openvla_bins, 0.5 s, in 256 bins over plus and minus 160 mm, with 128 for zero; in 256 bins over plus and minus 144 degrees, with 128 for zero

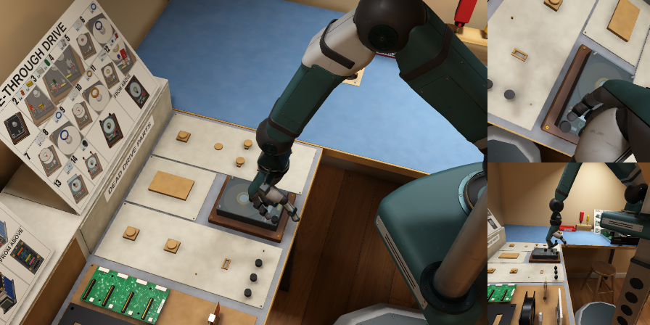R 81 117 1256, 50 76 42, -66 2 75, 48, tips 15 3 124, 16 90 126, 6 44 74. Base. Camera 1145, 0 -62 -79

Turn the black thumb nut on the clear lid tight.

128 120 135 128 95 86 128 128 128 128 128 128 128 128 128 128 128 128 128
